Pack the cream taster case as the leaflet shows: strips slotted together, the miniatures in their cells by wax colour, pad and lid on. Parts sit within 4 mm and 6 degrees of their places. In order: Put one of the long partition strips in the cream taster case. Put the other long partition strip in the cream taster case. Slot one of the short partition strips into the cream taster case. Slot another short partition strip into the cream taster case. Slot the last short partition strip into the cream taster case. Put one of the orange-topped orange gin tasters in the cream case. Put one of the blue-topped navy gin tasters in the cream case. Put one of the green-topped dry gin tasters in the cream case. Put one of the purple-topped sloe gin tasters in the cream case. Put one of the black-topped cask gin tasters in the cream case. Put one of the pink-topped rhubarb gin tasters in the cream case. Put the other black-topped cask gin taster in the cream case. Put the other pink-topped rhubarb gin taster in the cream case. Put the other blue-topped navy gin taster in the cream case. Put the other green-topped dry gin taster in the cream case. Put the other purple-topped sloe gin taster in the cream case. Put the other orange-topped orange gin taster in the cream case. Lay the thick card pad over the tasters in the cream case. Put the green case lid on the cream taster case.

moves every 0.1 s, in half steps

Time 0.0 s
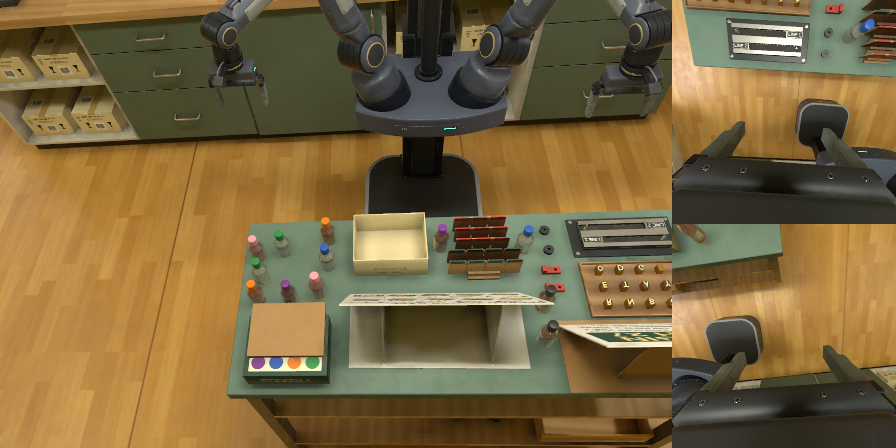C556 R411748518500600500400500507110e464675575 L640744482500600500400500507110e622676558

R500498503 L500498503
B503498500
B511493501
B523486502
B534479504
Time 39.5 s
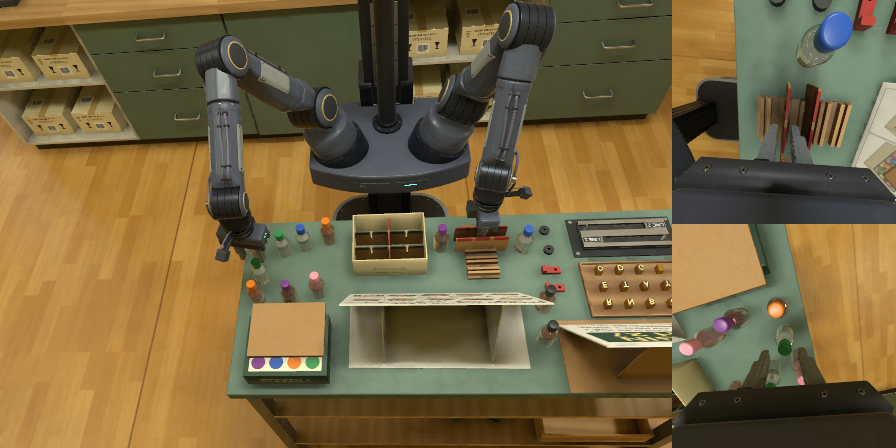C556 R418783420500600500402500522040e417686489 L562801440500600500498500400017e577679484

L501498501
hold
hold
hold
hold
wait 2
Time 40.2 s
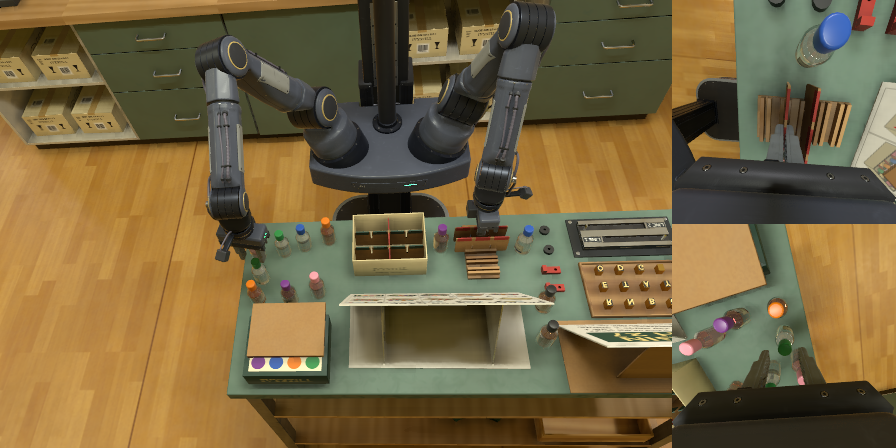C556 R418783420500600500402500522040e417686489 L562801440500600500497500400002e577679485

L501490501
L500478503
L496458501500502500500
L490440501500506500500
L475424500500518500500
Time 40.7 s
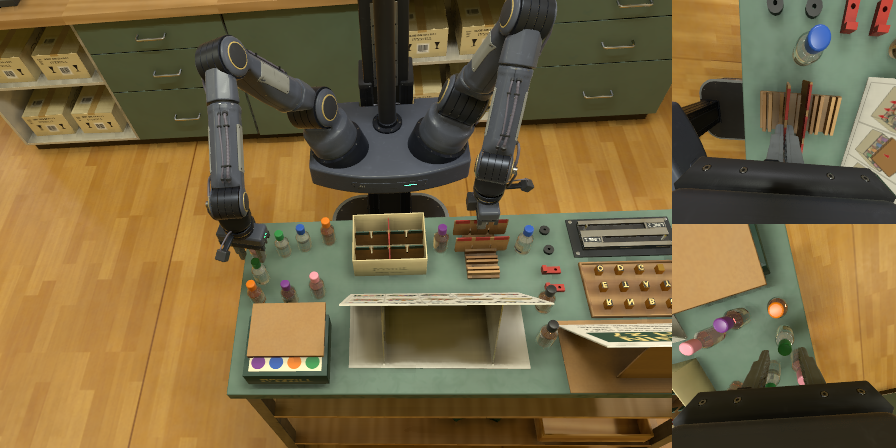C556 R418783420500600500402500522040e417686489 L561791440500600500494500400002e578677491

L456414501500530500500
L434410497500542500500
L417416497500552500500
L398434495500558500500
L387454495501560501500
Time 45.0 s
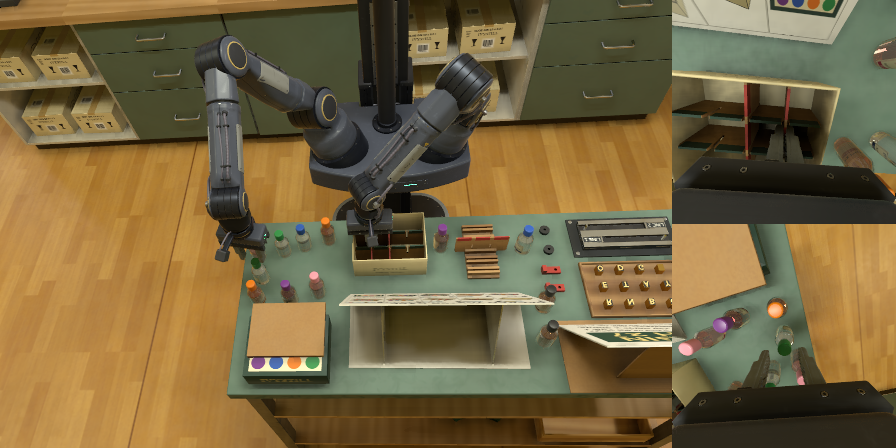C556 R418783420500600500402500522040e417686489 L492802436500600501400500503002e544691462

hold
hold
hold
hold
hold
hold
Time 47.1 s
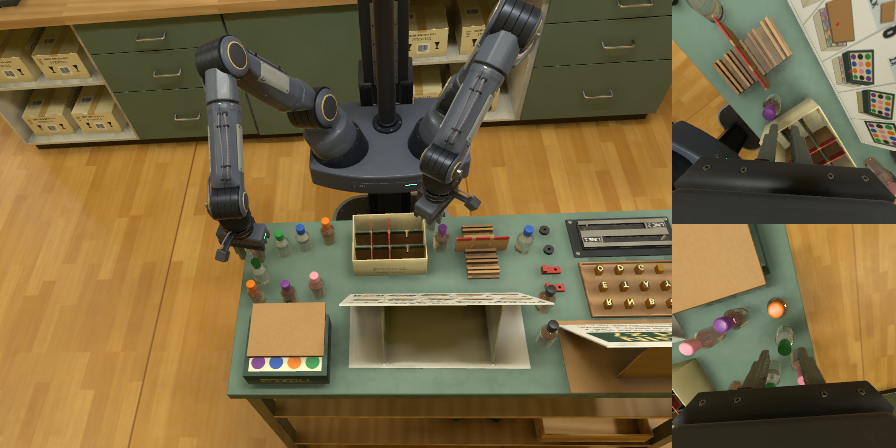C556 R418783420500600500402500522040e417686489 L533780434500600500439500421017e570677486

L605506496499434499500
L603512498499436499500
L596520496500440500500
L586528497500446500500
L567534497499458499500
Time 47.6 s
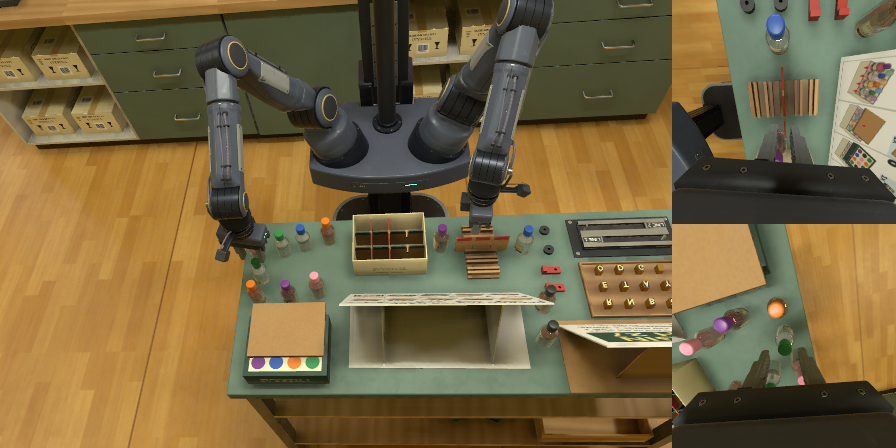C556 R418783420500600500402500522040e417686489 L558785433500600500488500401017e577677491

L547536499499472499500
L525530500500486500500
L510520502500494500500
L501510501
hold
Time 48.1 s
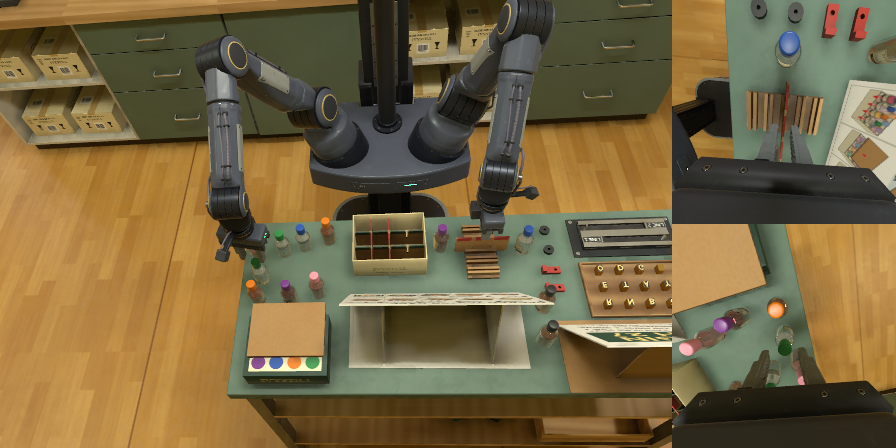C556 R418783420500600500402500522040e417686489 L562791433500600500498500400017e577678488

hold
hold
hold
hold
L499498501
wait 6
L501504501
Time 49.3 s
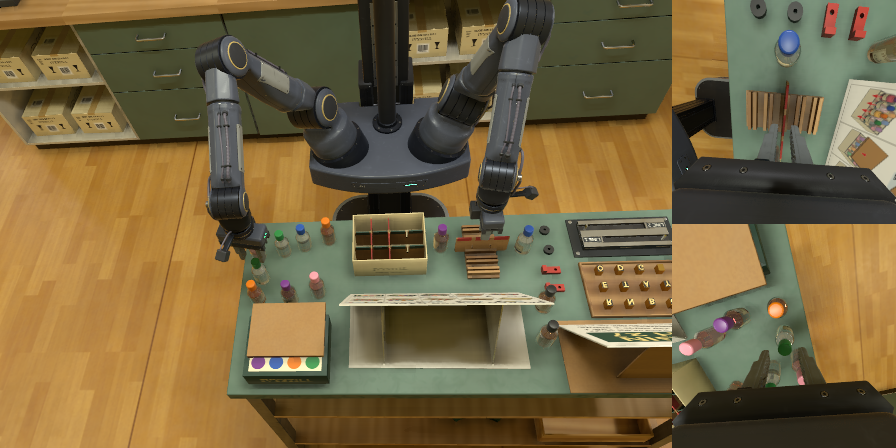C556 R418783420500600500402500522040e417686489 L562791432500600500497500400017e577678488

L500510503
L500520503
L501528501
L501534501
L500534503
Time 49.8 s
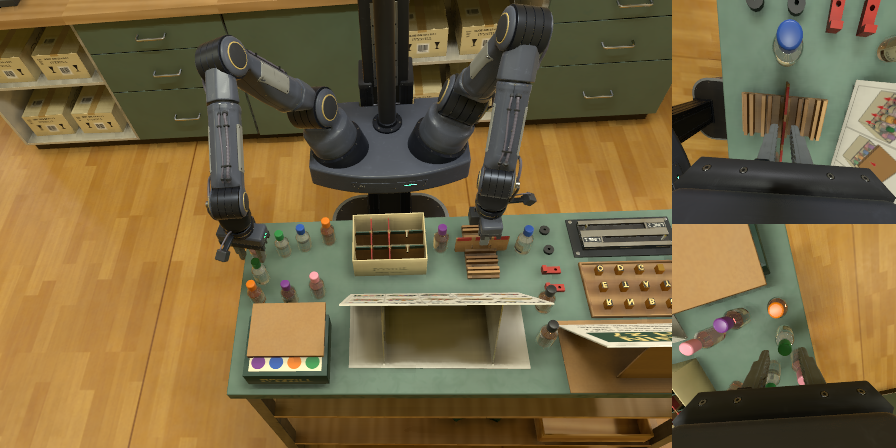C556 R418783420500600500402500522040e417686489 L562798432500600500498500400017e575679483

L500526503
L501516501
L501508501
hold
hold
L501498501500500500483
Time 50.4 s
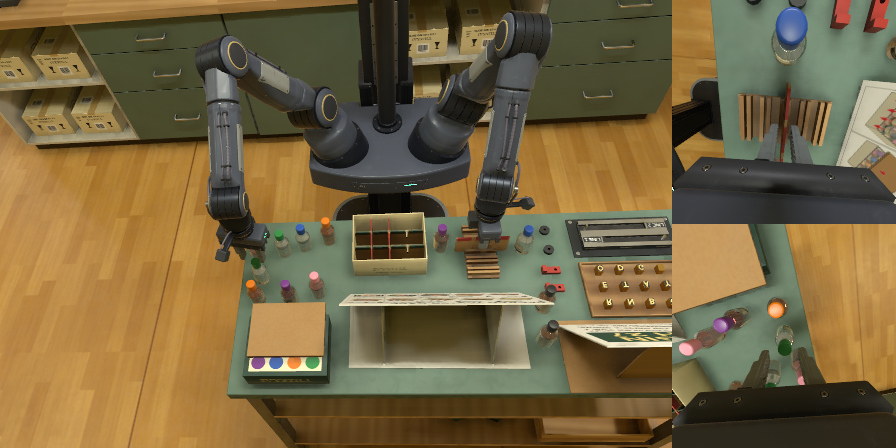C556 R418783420500600500402500522040e417686489 L562801433500600500497500400017e575680480

hold
hold
hold
hold
hold
L500488503
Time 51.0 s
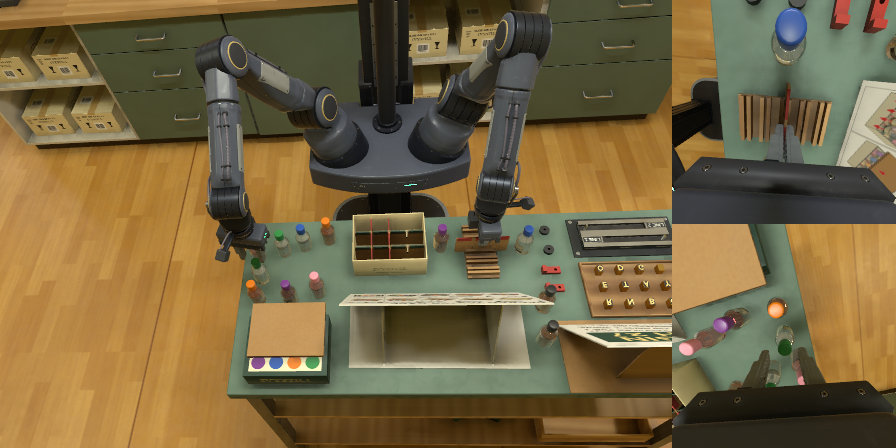C556 R418783420500600500402500522040e417686489 L562801433500600500497500400002e575680480

L500476503500502500500
L500452503500504500500
L500430503500510500500
L499408501500524500500
L494396500500538500500
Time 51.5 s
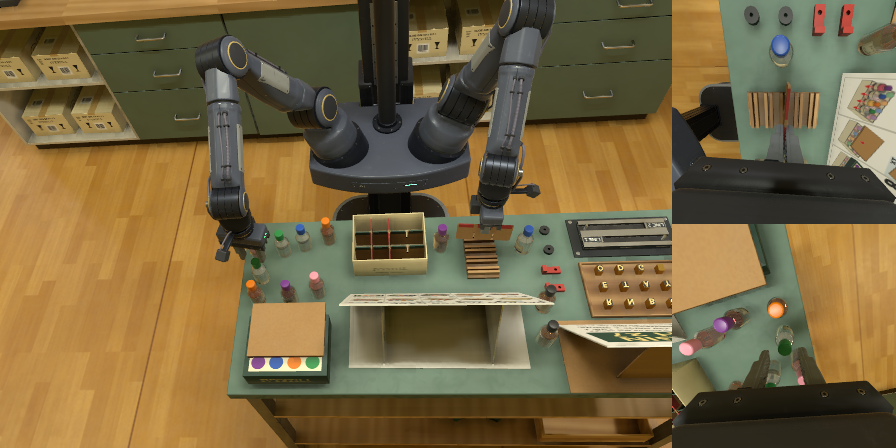C556 R418783420500600500402500522040e417686489 L562784433500600499485499401002e578677491

L477404502500552500500
L455420505501564499500
L423450507501570499500
L398476510500570500500
L380498511501570501500
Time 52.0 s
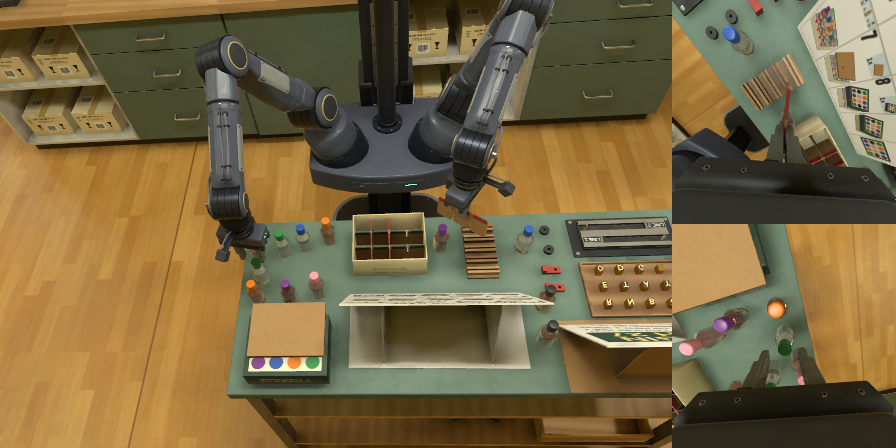C556 R418783420500600500402500522040e417686488 L544769434501600499433500426002e578675497

L378510509501566501500
L384520509500564500500
L394526511499558501500e457512444
L415532510499546501500
L442534506500532503500
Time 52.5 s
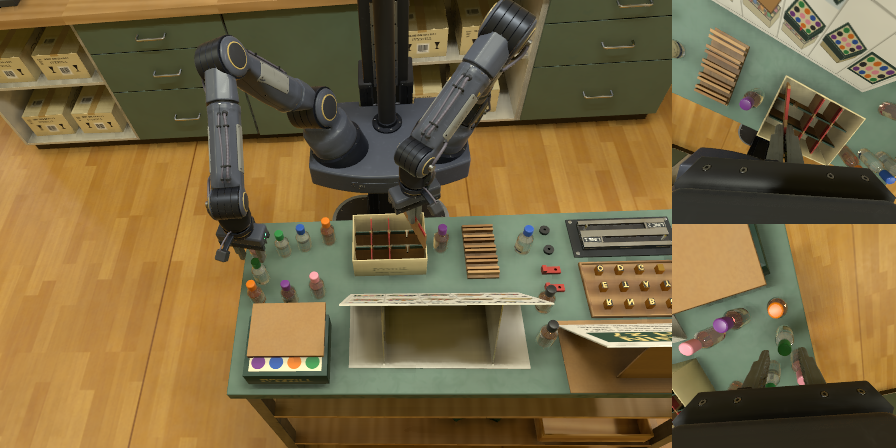C556 R418783420500600500402500522040e417686489 L517776436501600500405501468002e567677483

L470530504500518503500
L491520503
L501510501500500500500
hold
hold
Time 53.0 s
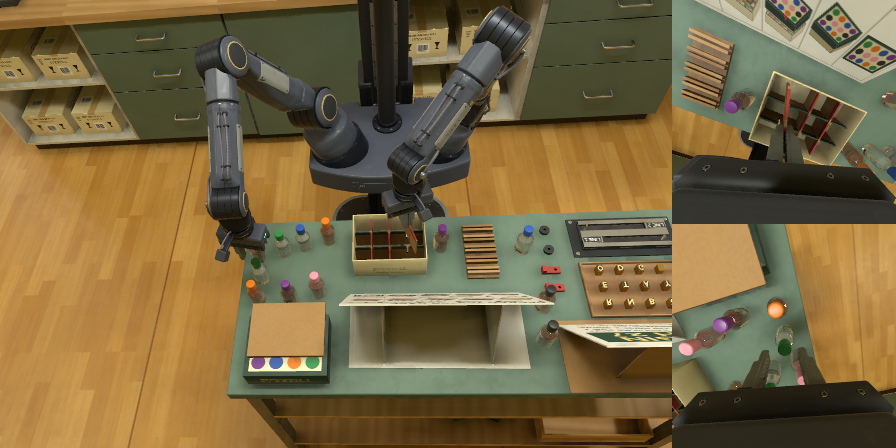C556 R418783420500600500402500522040e417686489 L514780436500600500404500472002e564679479

hold
hold
hold
hold
L503500503
hold
hold
L501498501
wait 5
L501504501
L501508501
L501516501
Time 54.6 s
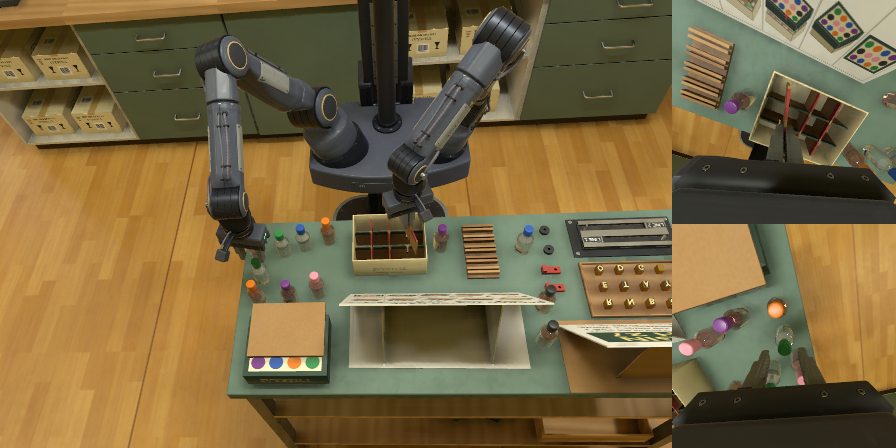C556 R418783420500600500402500522040e417686489 L514781436500600500404500472002e564679479

L501518501
L503516503499506501500
L501512504499514501500
L500508503500522500500
L501504501499528499500
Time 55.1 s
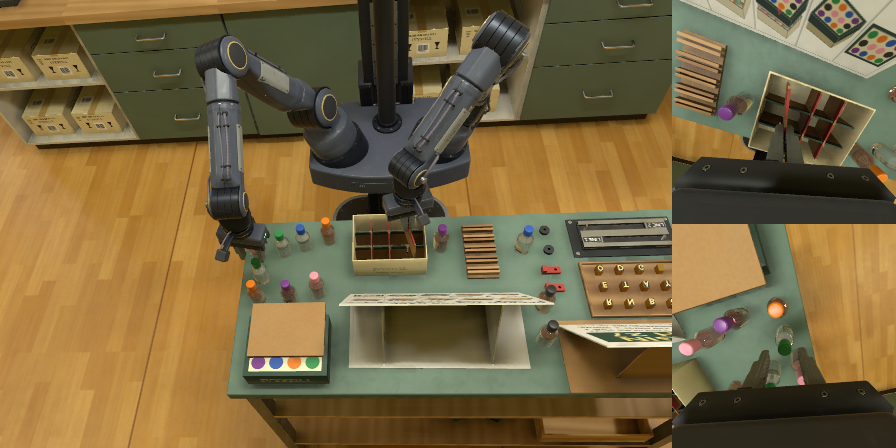C556 R418783420500600500402500522040e417686489 L514785436500600500402500481002e563680477

L501500501500530500500
L501500501500528500500
L501506501500522500500
L501512501500514500500
L501522501
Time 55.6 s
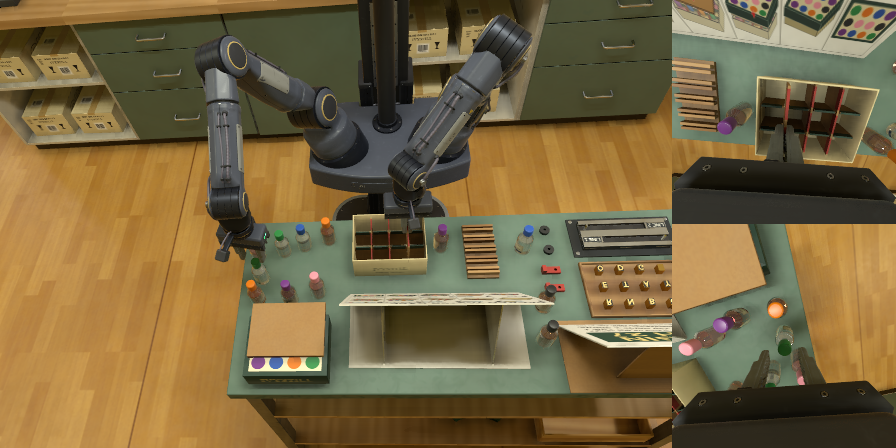C556 R418783420500600500402500522040e417686489 L514786436500600500400500502002e564681475

L501532501
L501544501
L501550501
L503550503
L501544504
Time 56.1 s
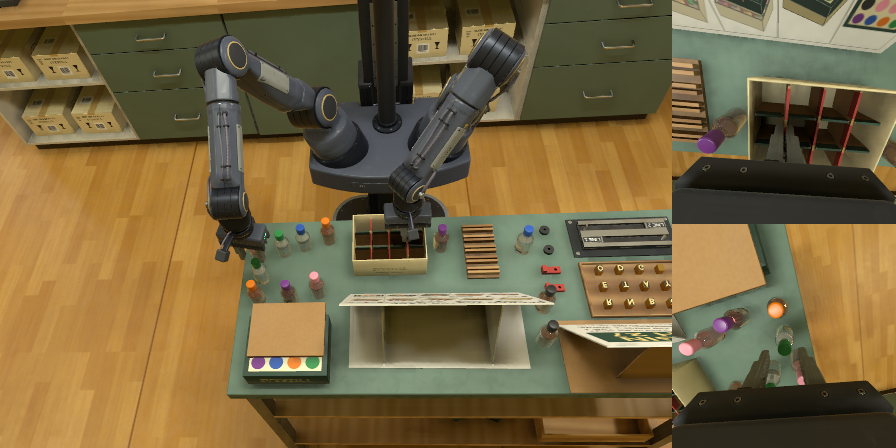C556 R418783420500600500402500522040e417686489 L514798436500600500400500503002e560684469

L501528501
L501514501499500501515
L501504501
hold
hold
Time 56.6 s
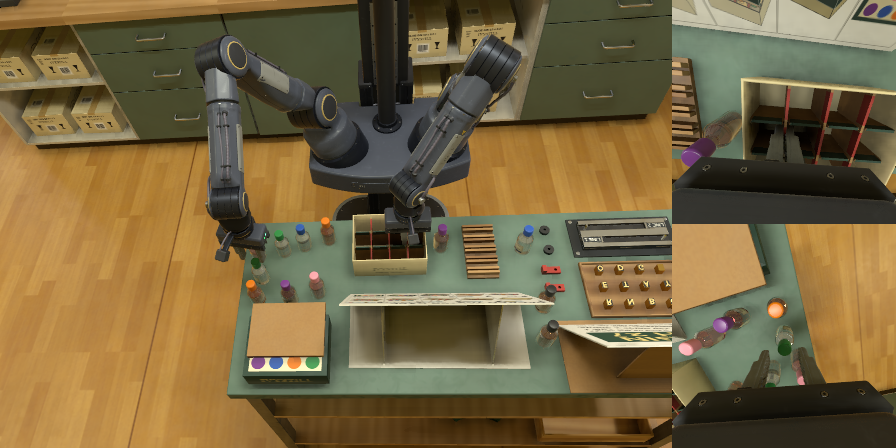C556 R418783420500600500402500522040e417686489 L514802436499600500400499503002e558686467

hold
hold
hold
hold
hold
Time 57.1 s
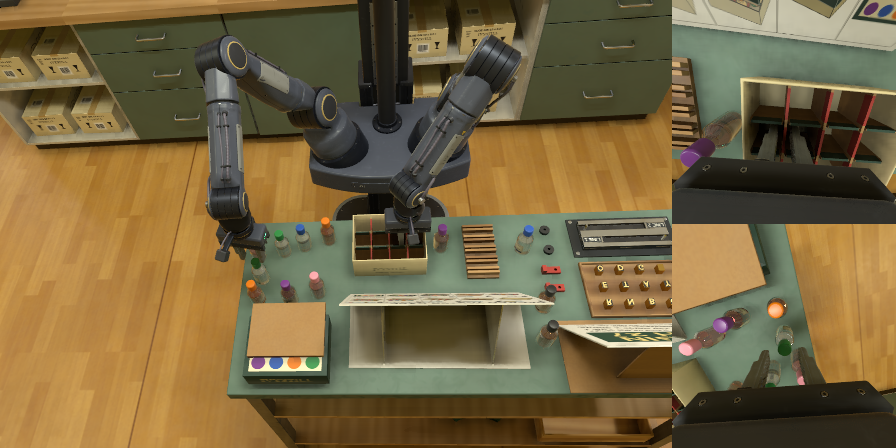C556 R418783420500600500402500522040e417686489 L514802436499600500400499503017e558686467

hold
hold
L501490501
L500476503500500500523
L497456503500502500500
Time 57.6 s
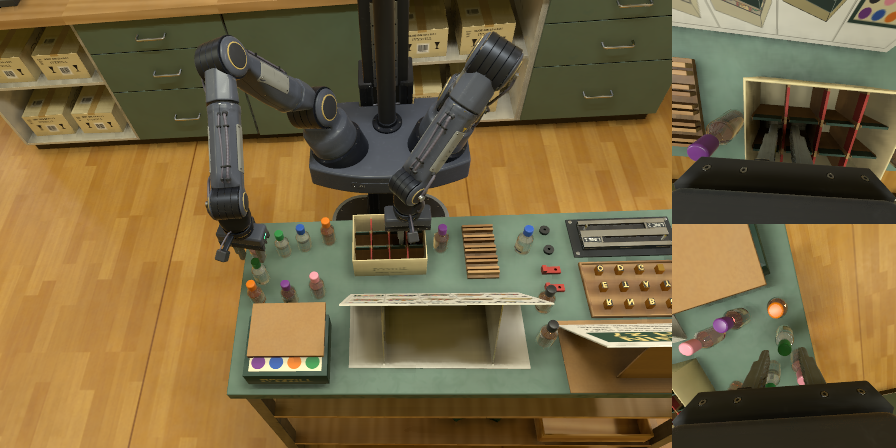C556 R418783420500600500402500522040e417686489 L514799436500600500400500503017e559685468

L493442504500504500500
L473438509500510500500
L445438515500516500500
L413452523500526497500
L388462528501534499500
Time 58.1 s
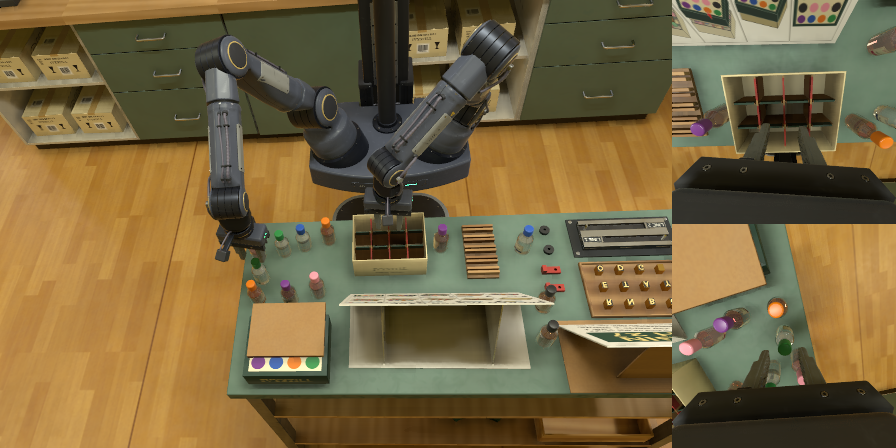C556 R418783420500600500402500522040e417686489 L500784439500600500402500518040e558682473

L374472530500538500500
L372474532500540500500e425524477
L378480532500538500500e423530477
L389488529500534500500
L412502524500526500500
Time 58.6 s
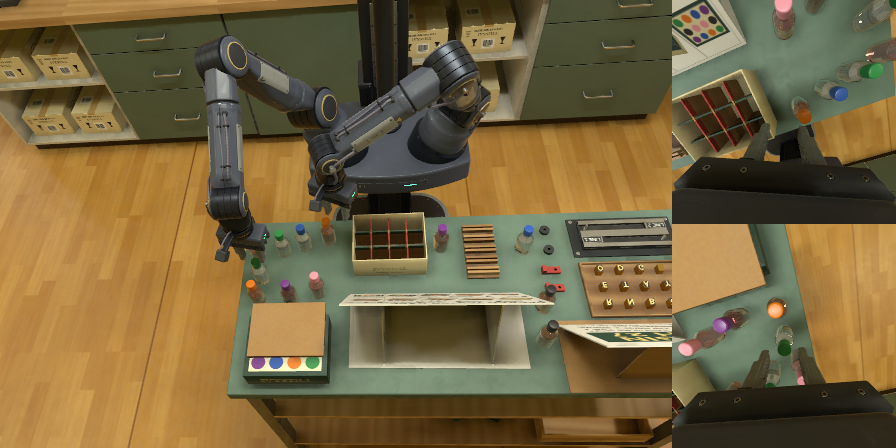C556 R418783420500600500402500522040e417686489 L468780446501600500413501549040e538688468

L439512517499518501500
L472516508500510503500
L490516504
hold
hold
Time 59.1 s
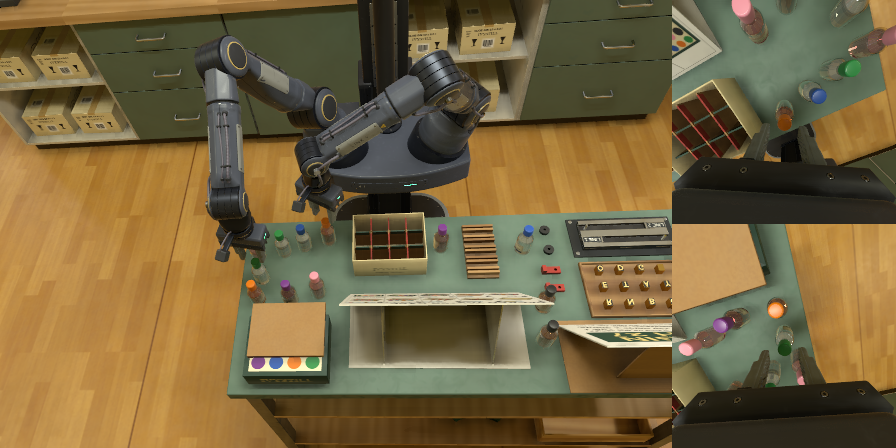C556 R418783420500600500402500522040e417686489 L462783448500600500416500554040e531691467

hold
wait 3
L501504501
L503510503
L503518503
L503526503
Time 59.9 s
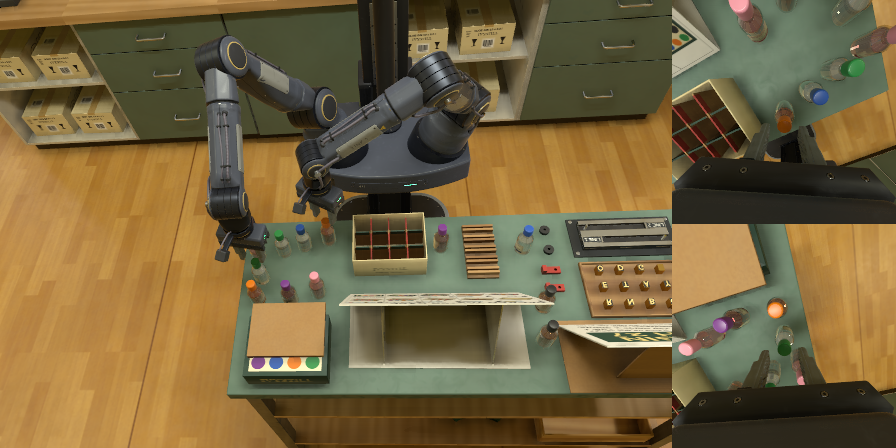C556 R418783420500600500402500522040e417686489 L462786448500600500416500554040e530692466

L501532501
L501532501
L501524501
L501516501
hold
